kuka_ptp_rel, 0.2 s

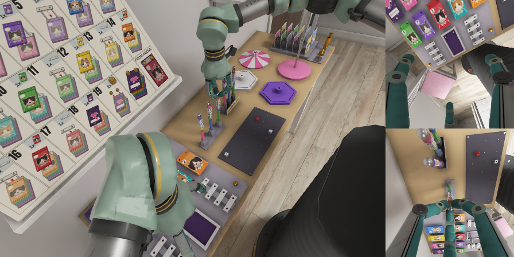R joints 104 21 -112 72 -101 94 54, 597 -143 188, 0 0 -100, -82 58 0, 8, tips 0 -11 146, 11 6 146, -10 6 146. L joints 109 56 -96 118 -114 114 -65, 421 270 257, 0 0 -100, 0 -100 0, 142, tips 0 82 147, 71 -41 147, -71 -41 147. Torso joints 343. Camera 282 303 699, 45 -42 -79, -79 -59 -14

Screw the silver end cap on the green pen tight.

R: PTP_REL {A1 -0.53, A2 0.12, A3 0.93, A4 -0.15, A5 -1.01, A6 0.74, A7 22.64}
R: GRIP(0.0)
